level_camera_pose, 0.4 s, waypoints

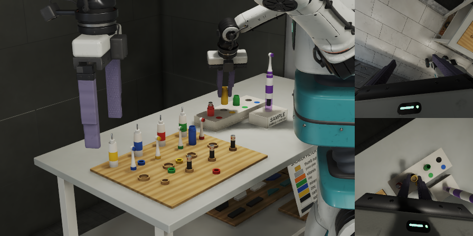R 150 663 1961, -2 94 34, 100 0 7, 24. L -135 377 954, 0 100 0, 17 0 99, 128. Base. Camera 769, -1 36 93, 100 2 0
R538666740498594534600500507024 L466594489500600500517500599128 B500500500

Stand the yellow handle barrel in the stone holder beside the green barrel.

R537670742497594535600500508000 B499500500
